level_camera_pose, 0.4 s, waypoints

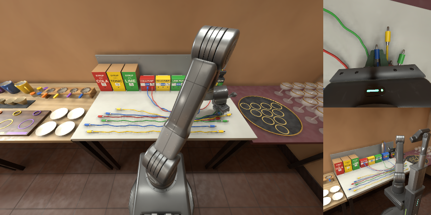R 423 585 517, 40 91 14, 33 0 -94, 14. Base. Head 0 46. Camera 600, 0 72 70, 100 0 0
R606646379540591514533500406014 B500500500 E500500

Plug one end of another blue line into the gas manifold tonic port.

R603633381536591521550500414000
